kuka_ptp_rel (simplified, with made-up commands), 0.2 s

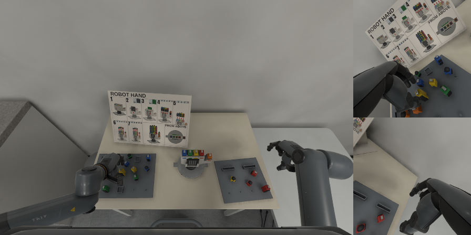R joints -24 13 16 122 28 -67 -13, 391 -420 172, -1 1 -100, 100 -1 -1, 46, tips 17 4 124, 27 89 125, 6 44 74, -13 40 66. L joints -5 71 -59 117 -17 -42 92, 373 264 92, -1 0 -100, -100 -1 1, 33, tips 17 -22 123, 26 -71 125, 6 -71 125, -13 -40 67. Torso joints 854. Base. Head 0 53. Camera 125 0 801, 61 0 -79, 0 -100 0

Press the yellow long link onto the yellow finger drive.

R: PTP_REL {A1 0.07, A2 0.02, A3 -0.01, A4 -0.05, A5 -0.02, A6 -0.04, A7 0.03}
R: GRIP(46.3)
L: PTP_REL {A1 0.09, A2 -1.00, A3 -0.21, A4 -2.12, A5 -0.78, A6 1.87, A7 -0.34}
L: GRIP(33.4)
